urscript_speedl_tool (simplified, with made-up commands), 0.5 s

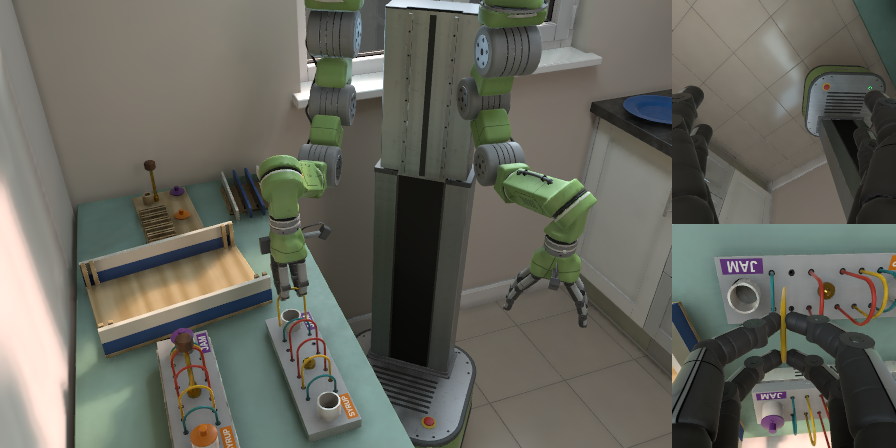R -104 806 983, 2 100 -7, 34 -7 -94, 0, tips 18 -8 146, 18 8 146, -18 8 147, -18 -9 146. L 423 847 969, 0 100 0, -93 0 36, 126, tips 18 74 147, 18 -74 147, -18 -74 147, -18 74 147. Base. Camera 974, -1 55 84, 100 1 0

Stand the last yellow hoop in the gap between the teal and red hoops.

right: speedl(in_tool([0.019, 0.018, 0.089, 0.00, 0.00, 0.00]), a=5)
right: rq_move(255)
right: set_thumb([0.000, 0.000, 0.000])
right: set_index([0.000, 0.000, 0.000])
right: set_middle([0.000, 0.000, 0.000])
right: set_ring([0.000, 0.000, 0.000])
left: speedl(in_tool([0.000, 0.000, 0.000, 0.00, 0.00, 0.00]), a=5)
left: rq_move(0)
left: set_thumb([0.000, 0.000, 0.000])
left: set_index([0.000, 0.000, 0.000])
left: set_middle([0.000, 0.000, 0.000])
left: set_ring([0.000, 0.000, 0.000])
set_base([0.000, 0.000, 0.000])
